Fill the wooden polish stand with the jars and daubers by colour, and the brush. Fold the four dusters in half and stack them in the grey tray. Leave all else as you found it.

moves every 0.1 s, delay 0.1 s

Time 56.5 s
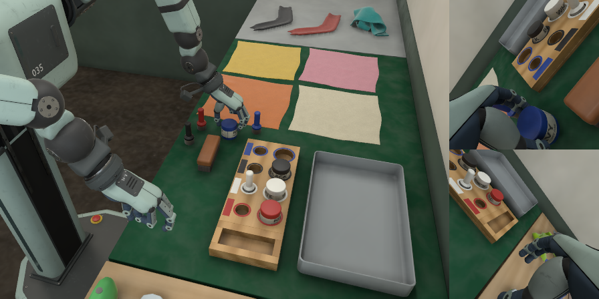C540 R464627363500600500597500475055t512505604i520573605m505574605r492534555e393538339 L503653463500600500404500529045t513491605i520434605m505432605r492466556e460538471

Lt500496500i500504500m500505500
Lt500501500i500499500m500505500
Lm500505500
Lt500497500i500501500m500501500r500500499
Lt500488499i500505500m500503499r500500498
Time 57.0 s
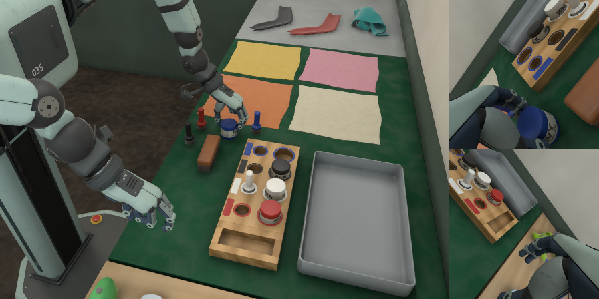C540 R464627363500600500597500475055t512505604i520573605m505574605r492534555e393538339 L503653463500600500404500529042t513492605i520435605m505438606r492466556e460538471

L499500501t501481497i500508499m500506498r500500497
Lt501481497i499508499m500508497
L500497501t501484498i499509499r500500498
L500491500r500500498
L499484501r500500498
